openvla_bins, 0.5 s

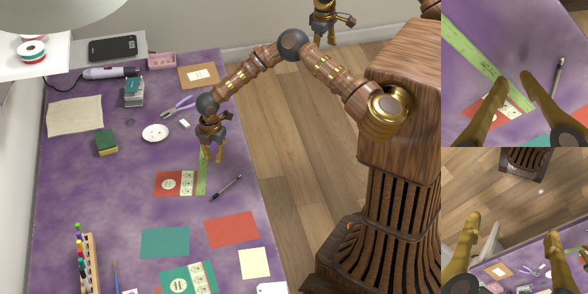R 326 -307 1911, 8 73 67, -59 58 -56, 100. L -22 30 1904, 7 74 67, 89 25 -38, 20. Camera 1360, -7 -73 -67

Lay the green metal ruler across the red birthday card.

128 128 128 128 128 128 255 109 79 189 123 82 86 43
